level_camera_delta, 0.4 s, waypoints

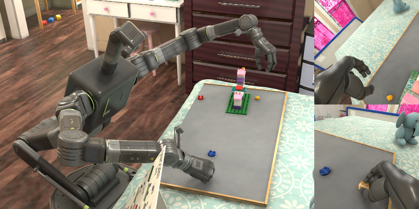R 121 970 1193, 13 87 48, 97 -1 -26, 6, tips 16 31 125, 16 60 125, 6 45 63, -10 42 57, -22 41 51. L 444 815 1740, 0 99 -11, -69 8 72, 28, tips 16 -26 124, 23 -69 125, 6 -68 125, -10 -40 66, -21 -39 59. Base. Camera 1000, -3 49 87, 100 5 0

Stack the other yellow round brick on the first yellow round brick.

R500504501500500500494t500513497i501490497m500500500r500500500l501499501 L514531495500500499501t500500500i500500500m500500500r500500500l500501499 B500500500
